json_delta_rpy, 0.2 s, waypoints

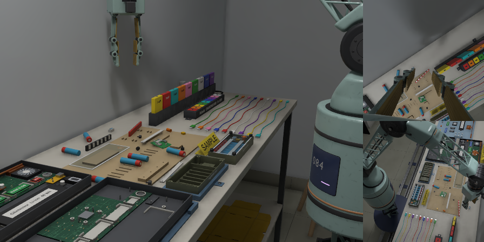R 591 -598 1080, 0 -1 -100, -99 -14 0, 61. Base. Camera 875 955 1299, -30 -91 -28, -95 30 2

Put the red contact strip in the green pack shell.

{"arm": {"position": {"x": -2.6, "y": 9.1, "z": -11.0}, "rotation": {"roll": 0.4, "pitch": 0.3, "yaw": -19.5}, "grip": 0.16}, "base": {"forward": -0.2, "left": -0.1, "turn_left": 0.0}}
